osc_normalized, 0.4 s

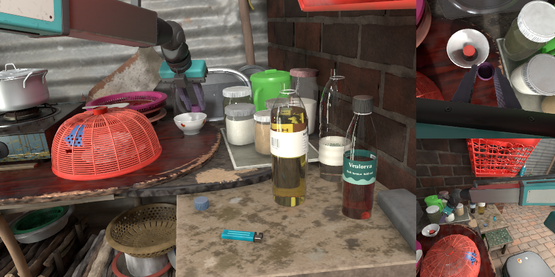R 486 759 798, 18 52 -84, 95 -32 0, 35. Camera 496 -339 1067, 2 94 -33, 100 -5 -9

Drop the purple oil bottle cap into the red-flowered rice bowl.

[-0.097, 0.506, -0.106, 0.027, -0.020, 0.131, 0.54]
